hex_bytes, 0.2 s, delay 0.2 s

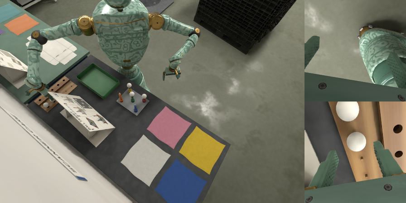R -743 1135 636, 0 100 0, -81 0 59, 58. L 199 1127 829, 0 100 0, -99 0 -16, 110. Base. Camera 1227, 3 88 47, 100 -4 0

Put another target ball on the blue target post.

7FA80C916800800800788800800800800800800000800800800
